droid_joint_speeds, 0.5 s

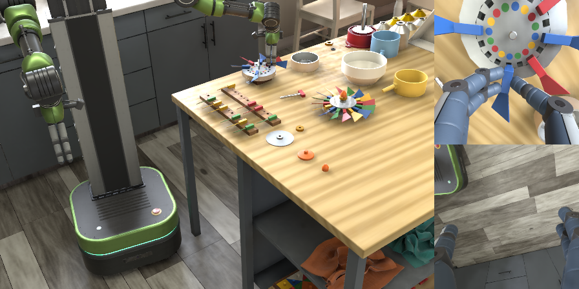R joints -4 55 20 3 -115 5, 659 -171 1046, 0 0 -100, 100 0 0, 126, tips 0 -75 146, 12 74 147, -12 74 147. L joints 76 20 55 -39 -67 -96, 149 725 890, 3 -3 -100, -84 54 -4, 8, tips 0 12 145, 12 -11 147, -12 -13 146. Torso joints 837. Base. Camera 1911 -129 1810, -78 26 -56, 35 93 -6

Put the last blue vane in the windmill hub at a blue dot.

[0.00, 0.00, -0.01, 0.00, 0.00, 0.00, 0.00, 0.000, 0.000, 0.000, 0.000, 0.000, 0.000, 0.000, 0.000, 0.000, 0.00, 0.00, -0.01, -0.01, 0.02, 0.01, 1.00, 0.000, 0.000, 0.000, 0.000, 0.000, 0.000, 0.000, 0.000, 0.000, 0.000, 0.000, 0.000, 0.000]
